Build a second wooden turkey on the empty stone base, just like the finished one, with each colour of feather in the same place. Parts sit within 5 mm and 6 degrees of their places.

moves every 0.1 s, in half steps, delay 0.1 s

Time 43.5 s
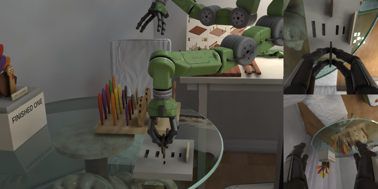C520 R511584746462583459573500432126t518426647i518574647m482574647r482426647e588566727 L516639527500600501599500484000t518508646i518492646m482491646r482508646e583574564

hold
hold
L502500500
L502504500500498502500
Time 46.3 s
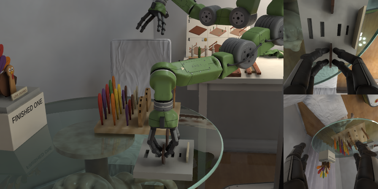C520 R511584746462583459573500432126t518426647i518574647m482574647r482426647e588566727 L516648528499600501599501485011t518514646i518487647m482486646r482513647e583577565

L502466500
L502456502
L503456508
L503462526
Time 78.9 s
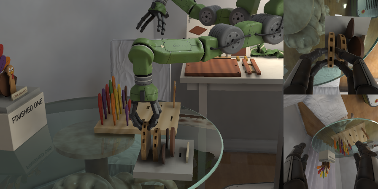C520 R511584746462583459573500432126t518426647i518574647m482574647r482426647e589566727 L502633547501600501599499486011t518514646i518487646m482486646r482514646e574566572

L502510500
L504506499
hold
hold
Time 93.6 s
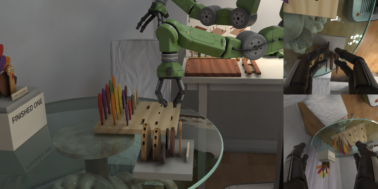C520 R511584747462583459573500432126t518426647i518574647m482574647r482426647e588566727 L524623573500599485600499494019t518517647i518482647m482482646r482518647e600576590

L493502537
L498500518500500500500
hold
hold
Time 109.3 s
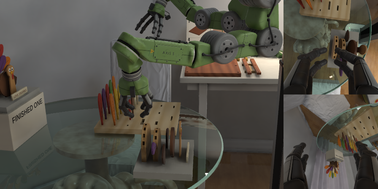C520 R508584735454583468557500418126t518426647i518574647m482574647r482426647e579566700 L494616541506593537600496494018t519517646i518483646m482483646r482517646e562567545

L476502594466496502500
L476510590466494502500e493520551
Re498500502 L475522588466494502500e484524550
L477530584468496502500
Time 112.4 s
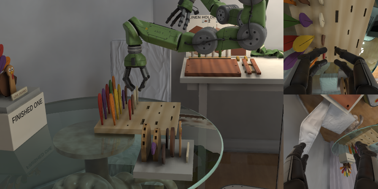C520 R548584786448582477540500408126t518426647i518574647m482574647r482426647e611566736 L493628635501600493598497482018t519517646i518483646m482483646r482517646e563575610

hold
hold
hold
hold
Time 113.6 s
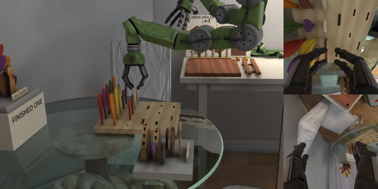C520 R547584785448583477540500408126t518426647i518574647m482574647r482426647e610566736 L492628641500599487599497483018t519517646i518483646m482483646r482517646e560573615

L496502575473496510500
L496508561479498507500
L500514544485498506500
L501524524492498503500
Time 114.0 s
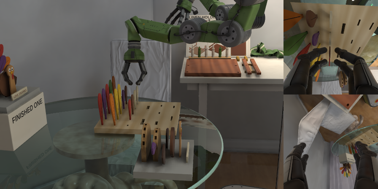C520 R547584785448583477540500408126t518426647i518574647m482574647r482426647e610566736 L490628658496594467599499486018t519517646i518483646m482483646r482517646e554568630

L501526506
L502516498
hold
L502500498
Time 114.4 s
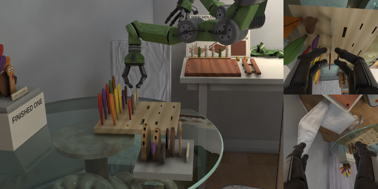C520 R547584785448583477540500408126t518426647i518574647m482574647r482426647e610566736 L490633660496593464599499487018t519517646i518483646m482483646r482517646e553568633

hold
L500500498
R502498498 L500508498500504502500
L500520500
L502534500500504500500
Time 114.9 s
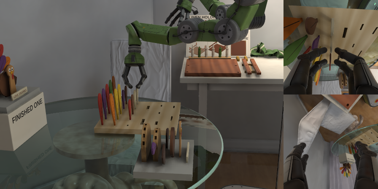C520 R547584785448583477540500408126t518426647i518574647m482574647r482426647e610566736 L490634660495593465599500486018t519517646i518483646m482483646r482517646e553569633

L502540498500502500500
L502536498
L502526498
L502514498
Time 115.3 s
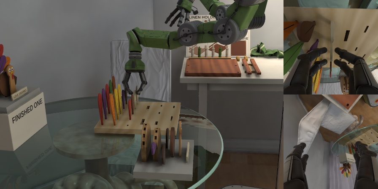C520 R547584785448583477540500408126t518426647i518574647m482574647r482426647e610566736 L490641660494593464599500484018t519517646i518483646m482483646r482517646e553571634

hold
hold
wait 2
L502498498t500498500i500502500m500502500r500497500
Lt500495500i500504500m500504500r500495500
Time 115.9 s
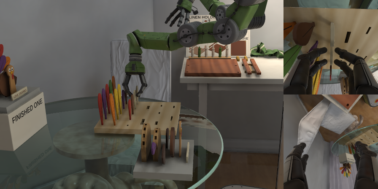C520 R547584785448583477540500408126t518426647i518574647m482574647r482426647e610566736 L490643660494593464599500484018t519517646i518483646m482483646r482517646e553572634

Li500504500
Lt500495500i500505500m500504500r500495500
Lt500495500i500505500m500504500r500495500
Lt500495500i500505500m500504500r500495500
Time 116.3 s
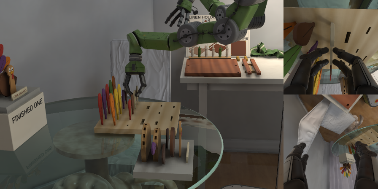C520 R547584785448583477540500408126t518426647i518574647m482574647r482426647e610566736 L490643660494593464599500484007t519511646i518488646m482488646r482512647e553572634

Lt500495500i500505500m500504500r500495500
Lt500499500i500501500m500501500r500499500
Lt500495497i500509496m500508496r500492496
Lt500490495i500516492m500515493r500485492
L502496498t500486493i500520490m500519491r500481490
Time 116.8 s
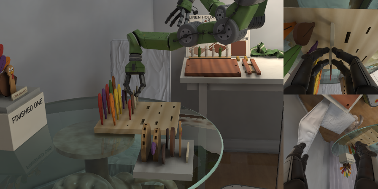C520 R547584785448583477540500408126t518426647i518574647m482574647r482426647e610566736 L490643660494593465599500484003t519509647i518490647m482490646r482509647e553572634

L502480498m500518491
L501460496
L501438494t500488494e502486498
L498422488
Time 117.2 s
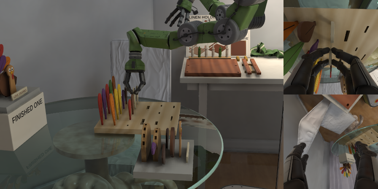C520 R547584785448583477540500408126t518426647i518574647m482574647r482426647e610566736 L490641660494593465599500484001t519508646i518491646m482491646r482508646e553571634

L491408475504500499500
L482404458508500497500
L478410438510498497500
L477420420512498498500
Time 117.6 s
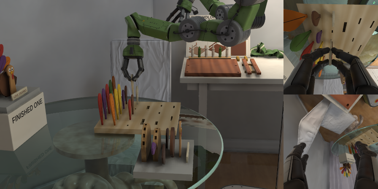C520 R547584785448583477540500408126t518426647i518574647m482574647r482426647e610566736 L488624657494594467599501484001t519508646i518491646m482491646r482508646e554565630

L482432406516500498500
L484442397516500496500
L488452391516500496500
L491462388516500498500
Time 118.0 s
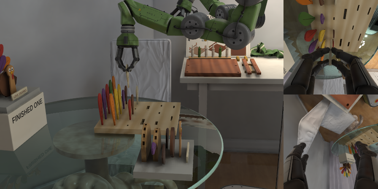C520 R547584785448583477540500408126t518426647i518574647m482574647r482426647e610566736 L483606638495597478599501484001t519508646i518491646m482491646r482508646e554561618

L495472388516500498500
L499478385514500496500
L503484383514500496500
L507490382516498498500
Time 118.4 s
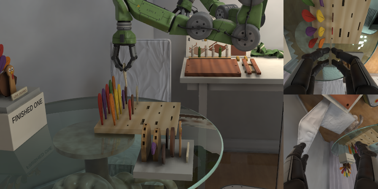C520 R547584785448583477540500408126t518426647i518574647m482574647r482426647e610566737 L482600618497599489599501484001t519508646i518491646m482491646r482508646e557559605

L509494384516498498500e505504445
L511498384516500498500e501504447
L515504383516500496500e501502447
L519506385516500496500e501498447
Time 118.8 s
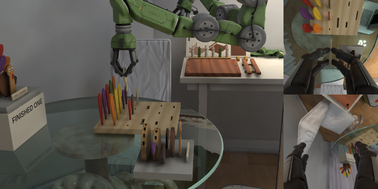C520 R547584785448583477540500408126t518426647i518574647m482574647r482426647e610566737 L484599593498600501599502485001t519508646i518491646m482491646r482508646e558559593

L521512386516500498500e499500448
L523514386514500498500e497500446
L526518388514500498500e495498444
L528520389516500498500
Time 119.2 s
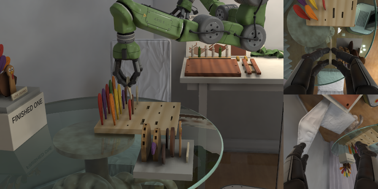C520 R547584785448583477540500408126t518426647i518574647m482574647r482426647e610566737 L488601566501599515599502485001t519508646i518491646m482491646r482508646e558559581

L532524391516500498500
L534528393514500498500
L539534396514500498500
L539536400512500498500
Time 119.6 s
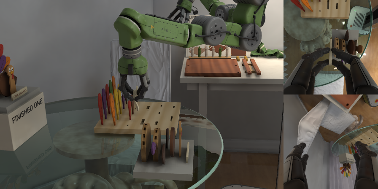C520 R547584785448583477540500408126t518426647i518574647m482574647r482426647e610566737 L495606543502596527599502485001t519508646i518491646m482491646r482508646e557558568

L541538410510500499500
L540538420506500499500
L535538443
Re498498500 L528534464e508534483
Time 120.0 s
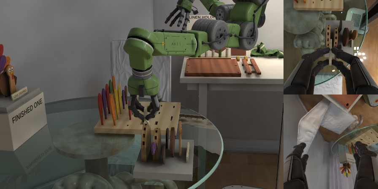C520 R547584785448583477540500408126t518426647i518574647m482574647r482426647e610566737 L502613526504594535599502485001t519508646i518491646m482491646r482508646e557559555

L519530491
L509522509500500500500
L504510512
hold
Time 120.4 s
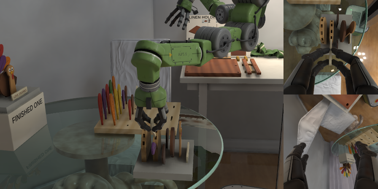C520 R547584784448583477540500408126t518426647i518574647m482574647r482426647e610566736 L507621520504594535599502485001t519508646i518491646m482491646r482508646e559565553

L502500500
hold
hold
hold
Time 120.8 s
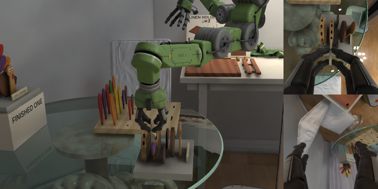C520 R547584785448583477540500408126t518426647i518574647m482574647r482426647e610566736 L507622520504593535599502485001t519508646i518491646m482491646r482508646e559565553

L502498502
L504500503500498500500
L505504505
L505506505
L505506507
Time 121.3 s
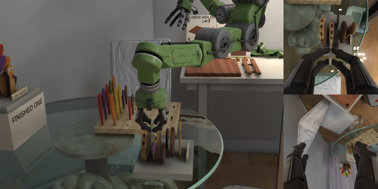C520 R547584785448583477540500408126t518426647i518574647m482574647r482426647e610566736 L507622521503593535599502486001t519508646i518491646m482491646r482508646e559566554

L503506508
L503508508e501498504
L503508508
L503506508
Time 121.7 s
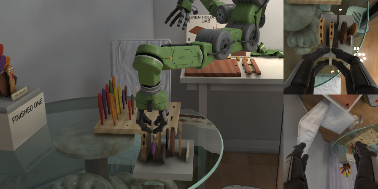C520 R547584785448583477540500408126t518426647i518574647m482574647r482426647e610566736 L508624523503593535599502486001t519508646i518491646m482491646r482508646e560567555

L505508507
L503508508
L503508510
L503506508
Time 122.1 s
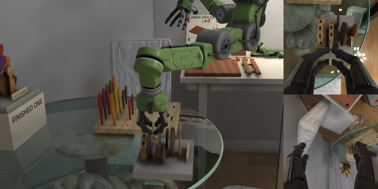C520 R547584785448583477540500408126t518426647i518574647m482574647r482426647e610565736 L508626524503593535599502486000t519508646i518491646m482491646r482508646e561568556

L503506508
L503506508
L503508508
L503508508
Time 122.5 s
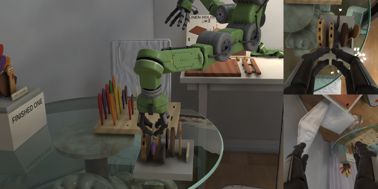C520 R547584785448583477540500408126t518426647i518574647m482574647r482426647e610565736 L508628526504593535599502486000t519508646i518491646m482491646r482508646e561569558

L503506506
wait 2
Lt500490495i500515493m500513494r500487494
L502498500t500497498i500505498m500505498r500495498
Lt500501500i500499500m500499500r500501500
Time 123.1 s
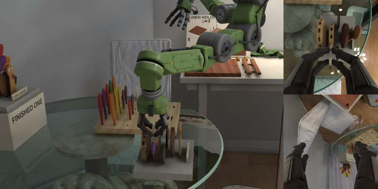C520 R547584785448583477540500408126t518426647i518574647m482574647r482426647e610565736 L508629527503593535599502486001t519508646i518491646m482491646r482508646e562570558

Lt500501500i500499500m500499500r500501500
Lt500501500i500498500m500498500r500501500
Lt500502500i500498500m500498500r500502500
Lt500506500i500494500m500494500r500506500
L502496498t500507500m500494500r500507500
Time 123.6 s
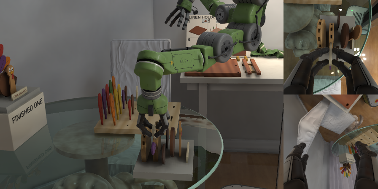C520 R547584785448583477540500408126t518426647i518574647m482574647r482426647e610565736 L508629527503593535599502486006t519510646i518488647m482488646r482510646e562570558

L500486488m500496500
L499472478
L498464470
L496460470
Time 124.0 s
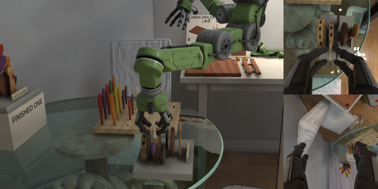C520 R547584785448583477540500408126t518426647i518574647m482574647r482426647e610565736 L508626525503593535599502486018t519517646i518483647m482483646r482517646e561568556

L495462493
L493466523
L491470558496500501500
L490472580492500501500
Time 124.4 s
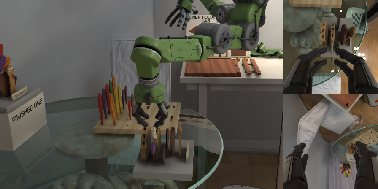C520 R547584784448583478540500408126t518426647i518574647m482574647r482426647e610565736 L506619523503593535599502486018t519517646i518483647m482483646r482517646e559562555

L489476598486500502500
L486480609482500502500
L487484613482500502500e528518577
L485490613482500502500
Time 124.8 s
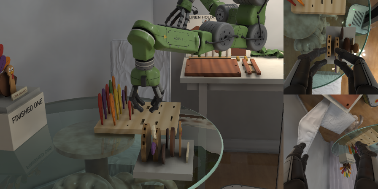C520 R547584785448583478540500408126t518426647i518574647m482574647r482426647e610565736 L503613545502597524599502486018t519517646i518483647m482483646r482517646e565563570

L485494613480500503500
L485496613480500503500
L487500613482500502500
L487504613482500502500
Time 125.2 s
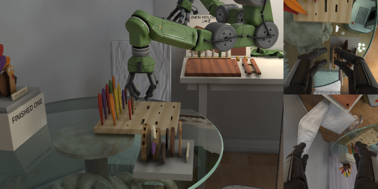C520 R547584785448583477540500408126t518426647i518574647m482574647r482426647e610566736 L499612569500600508599501486018t519517646i518483647m482483646r482517646e570566585

L485506613480500503500
L484508611480500503500
L486512611480500503500
L486514611480500503500
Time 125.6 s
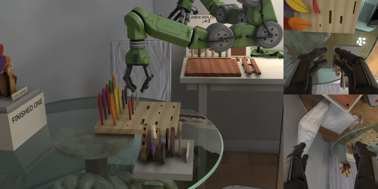C520 R547584785448583477540500408126t518426647i518574647m482574647r482426647e610566736 L495614593498600493599501486018t519517646i518483647m482483646r482517646e572569595

L486518609482500502500
L486520609482500502500
L486524609480500503500
L486528607480500505500
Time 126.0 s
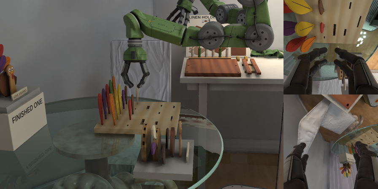C520 R547584785448583477540500408126t518426647i518574647m482574647r482426647e610566736 L492618616497597478599500486018t519517646i518483647m482483646r482517646e567569605

L487532603484500504500
L488536594486500504500
L488538578492500501500
L491540558496502501500
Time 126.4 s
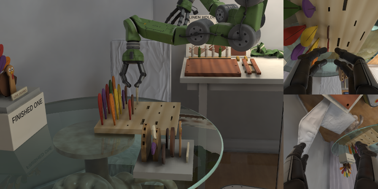C520 R547584785448583477540500408126t518426647i518574647m482574647r482426647e610566736 L489625638495594465599500486018t519517646i518483647m482483646r482517646e559567618

L496536533
L500530512
L500516500502500502500
hold
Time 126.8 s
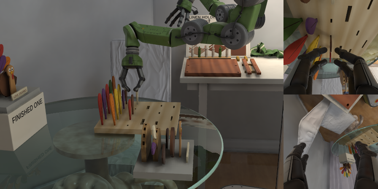C520 R547584785448583477540500408126t518426647i518574647m482574647r482426647e610566736 L488632645495593463599499486018t519517646i518483647m482483646r482517646e555568625

hold
L502500498
hold
hold
L501510496
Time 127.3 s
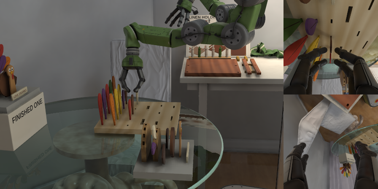C520 R547584785448583477540500408126t518426647i518574647m482574647r482426647e610566736 L488633645495593464599500486018t519517646i518483647m482483646r482517646e555569625

L501522496
L501536496500502500500
L500540498
L502536498
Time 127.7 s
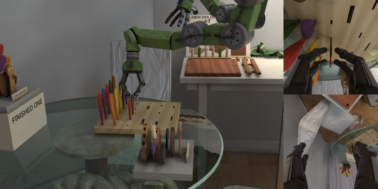C520 R547584785448583477540500408126t518426647i518574647m482574647r482426647e610566736 L488639644495593464599500485018t519517646i518483647m482483646r482517646e555571625

L502526498
L502514498
hold
hold
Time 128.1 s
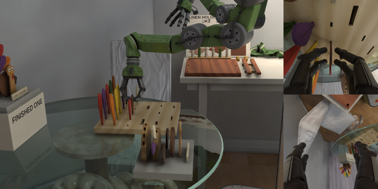C520 R547584785448583477540500408126t518426647i518574647m482574647r482426647e610566736 L487643645495593464599500485018t519517646i518483647m482483646r482517646e555573625

hold
Lt500496500i500505500m500504500r500495500
hold
Lt500496500i500505500m500504500r500495500
Lt500496500i500505500m500504500r500495500
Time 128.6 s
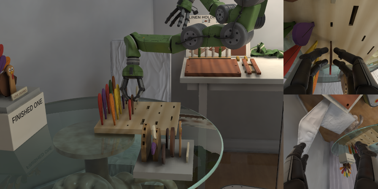C520 R547584785448583477540500408126t518426647i518574647m482574647r482426647e610566736 L487643645495593464599500485012t519514646i518486647m482485646r482514647e555573625

Lt500496500i500505500m500504500r500495500
Lt500496500i500505500m500504500r500495500
Lt500498500i500503500m500504500r500495500
Lt500497499i500505498m500504499r500495498
Lt500492496i500513494m500511495r500488494
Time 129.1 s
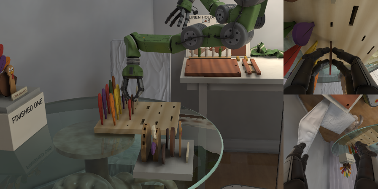C520 R547584785448583477540500408126t518426647i518574647m482574647r482426647e610566736 L487643645495593464599500485003t519510647i518491648m482489647r482509647e555573625

Lt500487494i500520490m500518491r500482490
L502490498t500487493i500520489m500519490r500482490
L502472498t500488494i500519490
L502450498
